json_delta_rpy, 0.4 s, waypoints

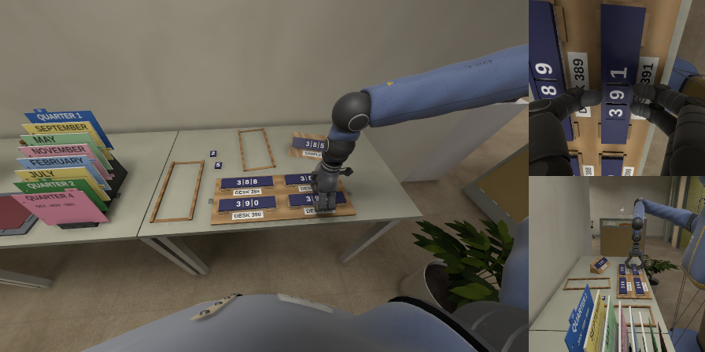R 509 -203 29, 0 0 -100, -100 -8 0, 40, tips 0 -32 159, 15 31 160, -15 31 161. Base. Head 1 50. Camera 133 -5 606, 64 1 -76, 1 -100 0

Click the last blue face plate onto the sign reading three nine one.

{"arm": {"position": {"x": -0.1, "y": 0.1, "z": -3.2}, "grip": 0.17, "thumb": {"thumb_x": 0.0, "thumb_y": 12.4, "thumb_z": -5.1}, "index": {"index_x": 0.0, "index_y": -10.5, "index_z": -3.0}, "middle": {"middle_x": 0.0, "middle_y": -10.4, "middle_z": -3.1}}}
